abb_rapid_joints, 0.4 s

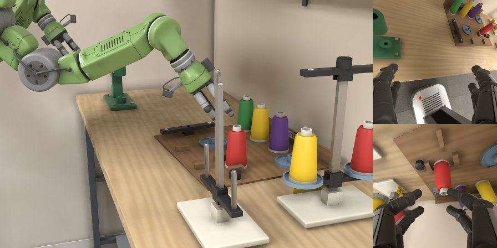R joints 32 -23 58 80 33 -94 -70, 513 -444 164, 54 -24 -81, 40 91 0, 44, tips 18 -30 146, 18 30 147, -18 30 147, -18 -29 147. L joints 38 -40 34 133 107 -150 123, 332 187 211, 45 -47 -76, -32 -88 35, 126, tips 18 74 147, 18 -74 147, -18 -74 147, -18 74 147. Torso joints 763. Base. Camera -117 -1440 516, 45 84 -31, 88 -47 -1
T_ROB_R: MoveAbsJ [32.0,-23.5,57.8,79.8,32.8,-93.7,-69.5], vmax, fine, tool0;
T_ROB_R: g_MoveTo 44.2;
T_ROB_R: Set_thumb [18.0,-30.1,146.1];
T_ROB_R: Set_index [18.4,30.1,146.6];
T_ROB_R: Set_middle [-18.4,29.6,146.8];
T_ROB_R: Set_ring [-18.4,-29.4,146.5];
T_ROB_L: MoveAbsJ [38.3,-40.3,33.8,132.8,106.8,-149.6,123.3], vmax, fine, tool0;
T_ROB_L: g_MoveTo 126.1;
T_ROB_L: Set_thumb [18.4,74.0,146.6];
T_ROB_L: Set_index [18.4,-74.1,146.5];
T_ROB_L: Set_middle [-18.4,-74.1,146.5];
T_ROB_L: Set_ring [-18.4,74.1,146.5];
Set_torso [763.0];
Set_base [0.0,0.0,0.0];

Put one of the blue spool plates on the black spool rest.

T_ROB_R: MoveAbsJ [18.2,-26.0,54.9,80.5,26.0,-87.8,-64.9], vmax, fine, tool0;
T_ROB_R: g_MoveTo 44.1;
T_ROB_R: Set_index [18.4,30.6,146.5];
T_ROB_R: Set_middle [-18.4,29.7,146.9];
T_ROB_R: Set_ring [-18.4,-29.2,146.4];
